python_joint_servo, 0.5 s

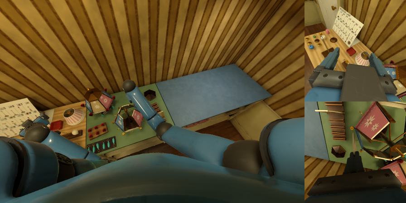R joints -38 30 85 -10 -109 0, 531 88 276, 19 -7 -98, -55 82 -16, 3. L joints 58 0 128 0 -65 1, 349 647 387, 47 76 -46, 85 -52 1, 94. Torso joints 782. Base. Camera 100 -5 934, 54 -3 -84, -6 -100 0
right.servo_j([-0.662, 0.531, 1.482, -0.178, -1.898, -0.006])
right.gripper.move(0.003)
left.servo_j([1.013, -0.001, 2.231, -0.003, -1.131, 0.014])
left.gripper.move(0.094)
torso.move(0.782)
base.move(0.000, 0.000, 0.000)

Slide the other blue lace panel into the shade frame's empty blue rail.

right.servo_j([-0.728, 0.600, 1.330, -0.221, -1.906, -0.126])
right.gripper.move(0.000)
